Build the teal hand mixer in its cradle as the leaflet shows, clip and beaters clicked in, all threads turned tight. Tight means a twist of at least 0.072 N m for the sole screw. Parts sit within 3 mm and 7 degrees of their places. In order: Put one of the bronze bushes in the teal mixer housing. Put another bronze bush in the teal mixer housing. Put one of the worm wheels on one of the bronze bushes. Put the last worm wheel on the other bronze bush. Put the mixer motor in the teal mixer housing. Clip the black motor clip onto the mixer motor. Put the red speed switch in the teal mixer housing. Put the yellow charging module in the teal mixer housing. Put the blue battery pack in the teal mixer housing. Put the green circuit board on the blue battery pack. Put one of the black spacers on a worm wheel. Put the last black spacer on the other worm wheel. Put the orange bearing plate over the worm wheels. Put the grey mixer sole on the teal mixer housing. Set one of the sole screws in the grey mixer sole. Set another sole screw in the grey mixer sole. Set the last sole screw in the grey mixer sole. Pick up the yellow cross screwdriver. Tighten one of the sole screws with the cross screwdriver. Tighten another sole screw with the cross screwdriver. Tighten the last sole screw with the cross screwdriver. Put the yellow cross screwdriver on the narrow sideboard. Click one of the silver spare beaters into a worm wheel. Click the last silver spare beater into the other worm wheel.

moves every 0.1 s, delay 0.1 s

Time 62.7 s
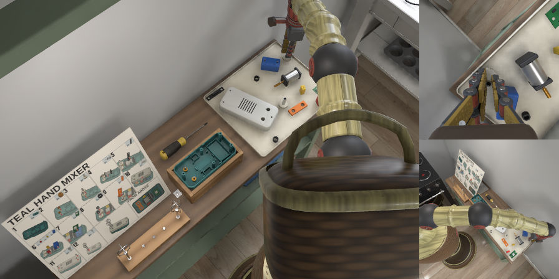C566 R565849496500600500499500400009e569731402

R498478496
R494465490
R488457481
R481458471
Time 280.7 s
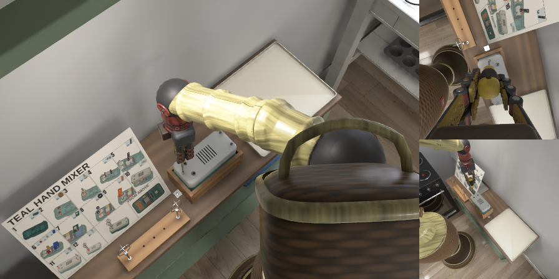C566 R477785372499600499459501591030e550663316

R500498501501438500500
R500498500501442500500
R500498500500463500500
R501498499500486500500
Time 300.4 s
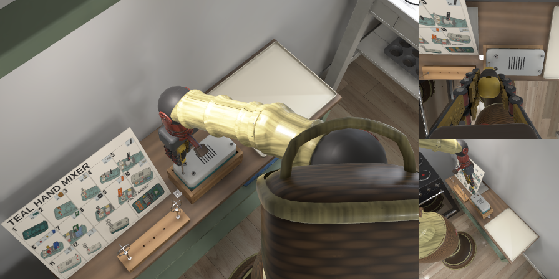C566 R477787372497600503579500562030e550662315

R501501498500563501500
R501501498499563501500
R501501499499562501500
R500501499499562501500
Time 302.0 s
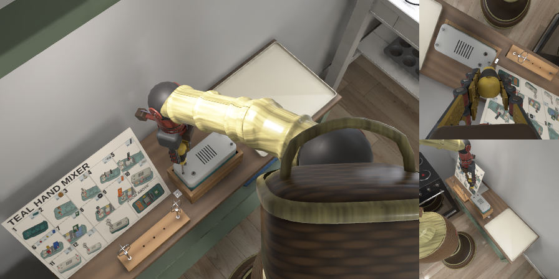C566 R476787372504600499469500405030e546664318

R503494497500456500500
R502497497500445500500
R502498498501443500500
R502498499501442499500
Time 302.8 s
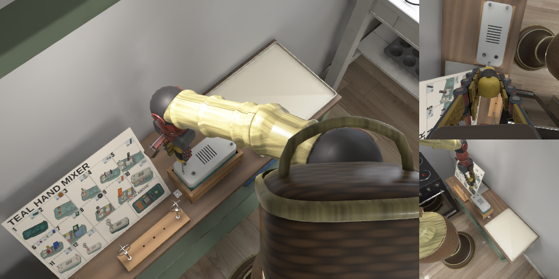C566 R476785371502600504586500448030e549663315

R503498500501442500500
R503498500501442499500
R502498500501442499500
R502499501501443499500
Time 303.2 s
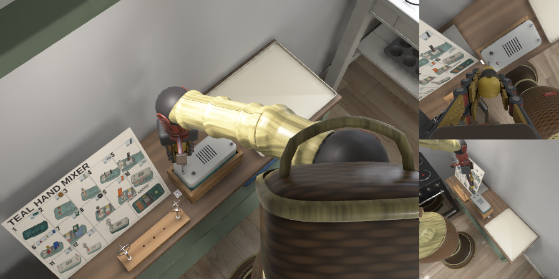C566 R477785371499600504596500528030e551662314

R502499501501443500500
R502498501500442500500
R502498500500446500500
R502498500501465500500
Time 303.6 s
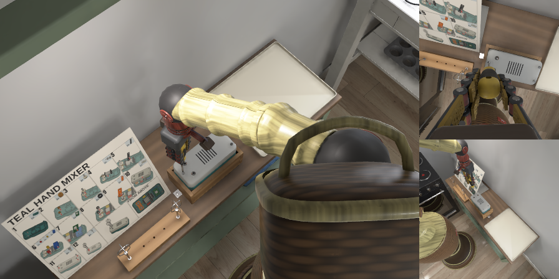C566 R477785372496600501544500590030e551662315

R502498499501486500500
hold
hold
R503500499500502500500
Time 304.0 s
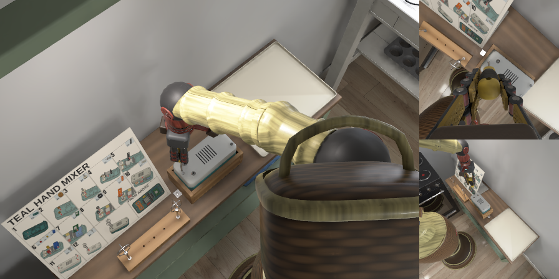C566 R477785372496600501515500599030e551662315

R505501498
R503504499499500499500
R499506500499502498500
R498505500499521498500
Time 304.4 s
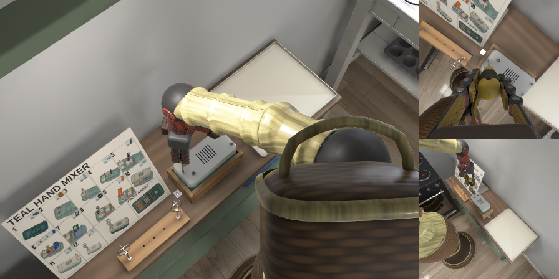C566 R478786372496600500516500599030e551662315

R499501498499543499500
R501500497500555500500
R502499497500558501500
R502499497500558501500
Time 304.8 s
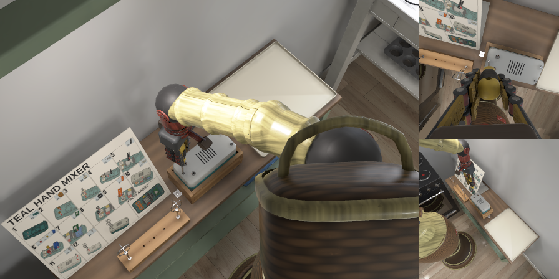C566 R477788372499600500561500579030e549663316

R501499498499558501500
R500499499499558500500
R501498499500500500500
hold
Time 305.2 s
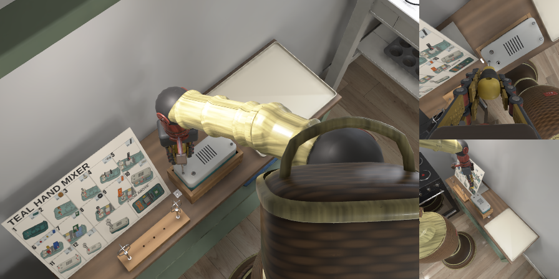C566 R476788371499600501600501509030e548663316

hold
hold
hold
R501498500500501500500
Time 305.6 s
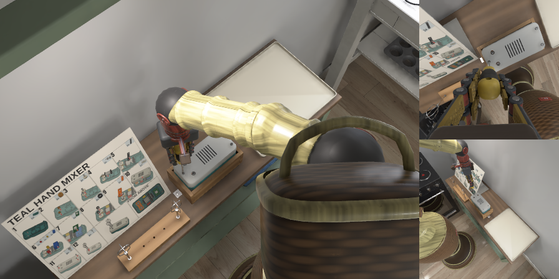C566 R477788371499600502596501529030e549663316

R501499500499507500500
R502499499499514500500
R502499499500516501500
R502499498500514500500
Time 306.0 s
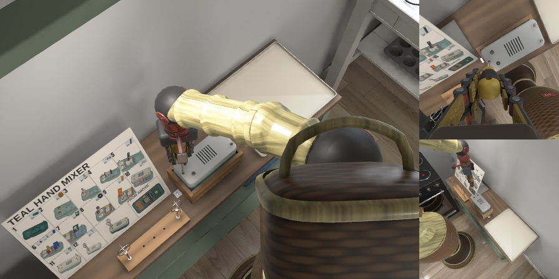C566 R476788371499600501598500519030e548663316

R501499499500511500500
R501499499499508500500
R501499499499505500500
hold
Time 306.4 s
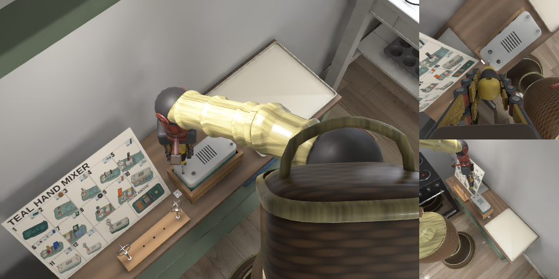C566 R476788371499600502600501503030e549663316

hold
R502499499
R502499499500500500500
R502498499500494500500
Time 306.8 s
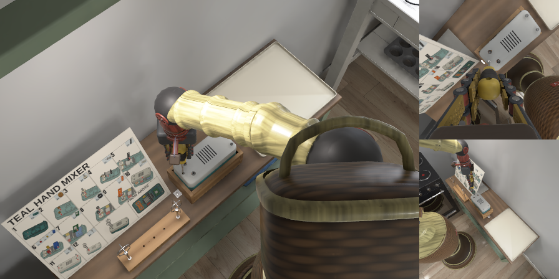C566 R476788371499600502600501502030e548663316

R502496499500489500500
R502493500499491500500
R502489500499496500500
R503485501500497500500
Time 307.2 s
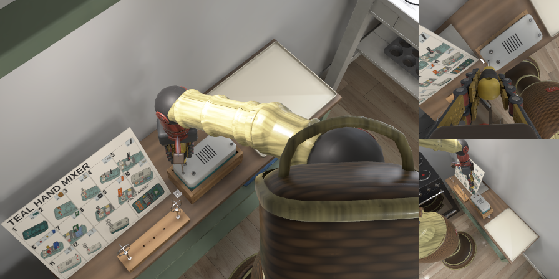C566 R477787371499600501599501513030e549663316

R506482502501492500500
R513482507501478500500
R521485512500463500500
R524490515500451500500
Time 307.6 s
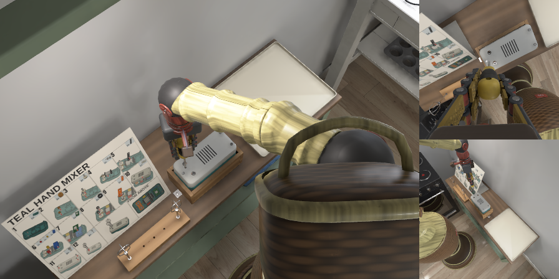C566 R480780373499600501594501534030e552661314

R523493515501446500500
R522495513501444499500
R521496512501444499500
R520497512501443499500
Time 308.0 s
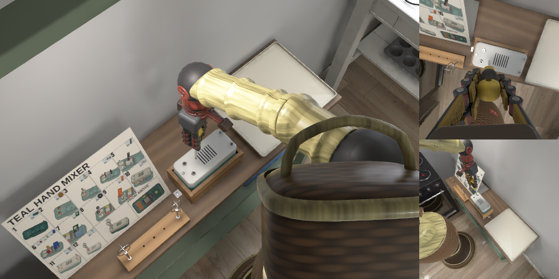C566 R489778380498600499544502590030e556660314

R520497511501443499500
R520498511501443500500
R520498512501444500500
R520499512501444500500
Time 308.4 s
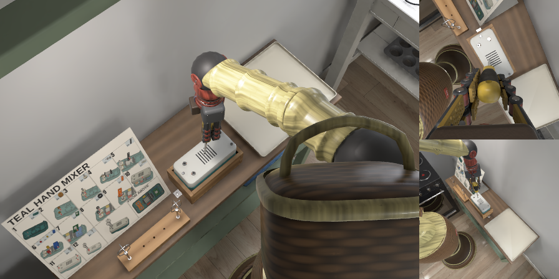C566 R495778384498600498475501597030e558660315

R520499512501444499500
R522501513501443499500
R523502514501444500500
R524504514501447500500
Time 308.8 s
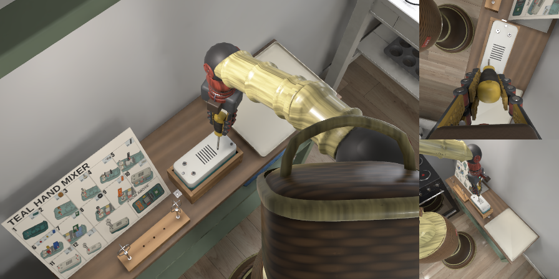C566 R504779391500600497408501540030e559660316

R524506514501452500500
R518509510501467500500
R511511506501483500500
R505507502501493499500
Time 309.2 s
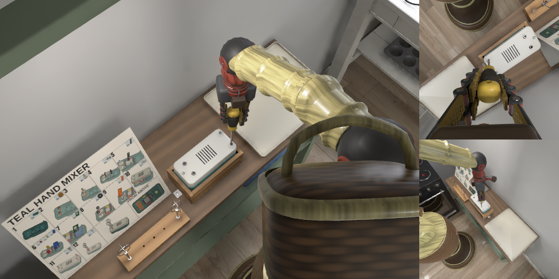C566 R512782396500600498401500484030e560661319

hold
hold
hold
R502500499504501502500
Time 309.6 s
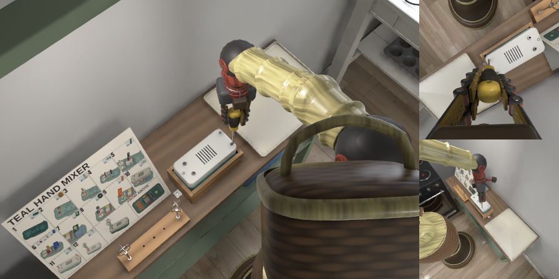C566 R512784396501600498402501480030e559661320

R502502498507500502500
R502504497506500501500
R501506498502504500500
R501505500500524501500
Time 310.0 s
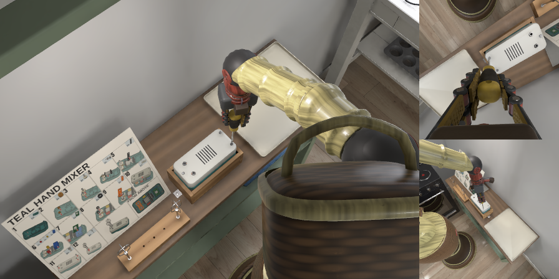C566 R513785396499600505402500480030e561661316

R501502501499546501500
R503498500499558501500
R503498498500559500500
R503498498500559500500
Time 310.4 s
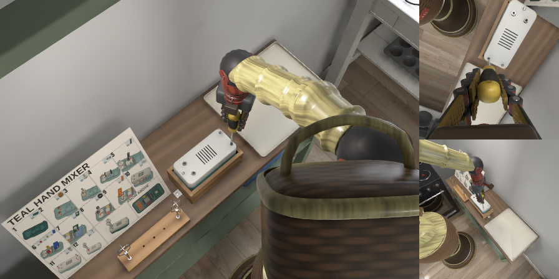C566 R513787396502600504410500543030e560662318

R502498498500560500500
R502498499499561501500
R502499499499560501500
R502499499499560501500
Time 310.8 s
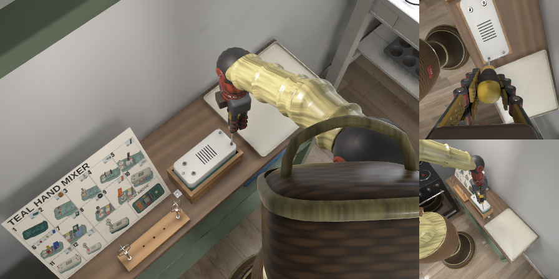C566 R513787396505600501474500597030e558662319

R502498498499560500500
R502498498499560500500
R501498498500560501500
R501498498500560501500
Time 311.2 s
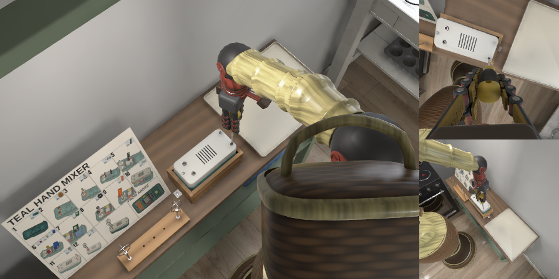C566 R513787396504600496556501583030e558663321

R502498498500560501500
R501498498499561501500
R500498499499560501500
R500498499499560501500
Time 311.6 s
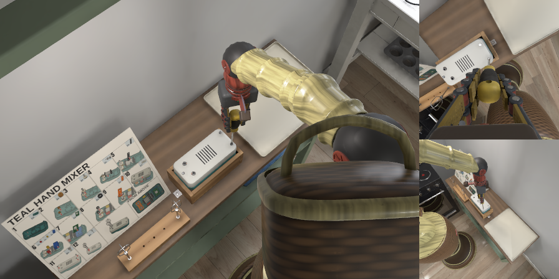C566 R513787395499600495599501511030e559662321

R501498500499560500500
R501498499500560501500
R500498500500560501500
R500498499500560501500
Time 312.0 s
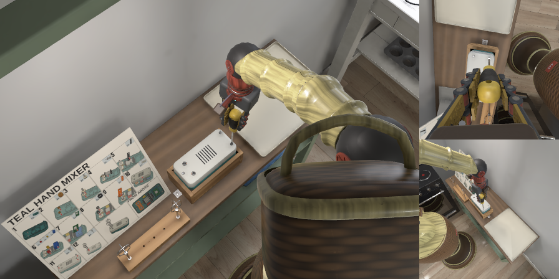C566 R512787395495600497573501432030e560662320

R501499500499560501500
R501498501499560501500
R501498501499561501500
R501498500499561500500
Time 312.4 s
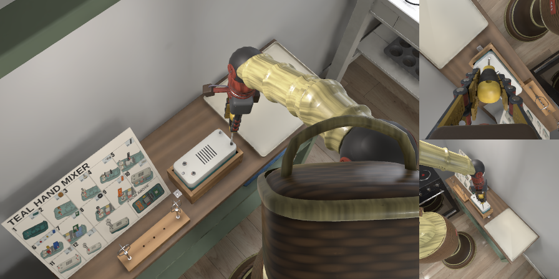C566 R512787396494600501496500400030e561661318

R502498499500556500500
R502498500500536500500
hold
R501499500500503500500
